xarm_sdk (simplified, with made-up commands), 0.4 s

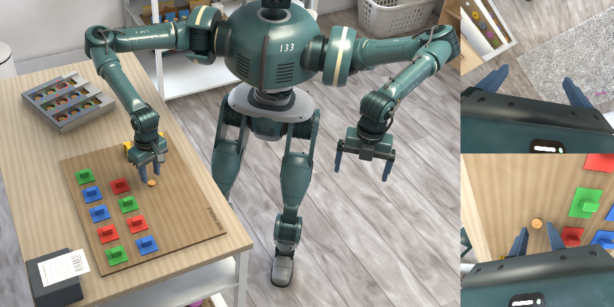R 431 -266 902, 0 0 -100, 86 -50 0, 38. L 441 327 1086, 0 0 -100, 0 100 0, 110. Base. Camera 1539 248 2092, -72 -18 -67, -26 97 2
right.set_servo_cartesian([431.4, -266.0, 901.5, -179.9, 0.2, 59.7])
right.set_gripper_position(291)
left.set_servo_cartesian([441.2, 326.6, 1086.2, 180.0, 0.0, 180.0])
left.set_gripper_position(850)
base.move(0.0, 0.0, 0.0)

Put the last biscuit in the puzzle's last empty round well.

right.set_servo_cartesian([431.3, -265.4, 878.9, -180.3, 0.3, 59.7])
right.set_gripper_position(160)
base.move(-0.1, 0.0, 0.0)
